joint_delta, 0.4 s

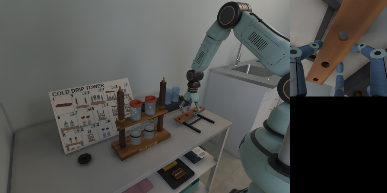R joints 5 45 108 1 21 -13, 459 -47 47, 0 0 -100, 99 10 0, 61, tips 0 -46 147, 28 20 145, -28 21 145. Torso joints 308. Base. Camera -106 705 568, 74 -52 -42, -57 -82 3

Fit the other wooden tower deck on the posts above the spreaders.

R451371577487551565484t500517497i490490496m511490496 B500500500
